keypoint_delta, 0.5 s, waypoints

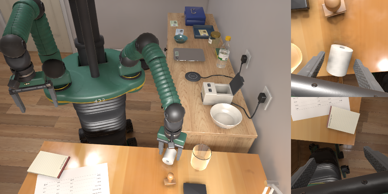R -414 609 619, 0 100 0, -97 0 -25, 110. L 105 845 557, 0 100 0, -92 0 38, 68. Base. Camera 868, 0 67 74, 100 0 0

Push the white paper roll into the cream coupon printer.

R500499501 L501500500524499490472501510 B500500500
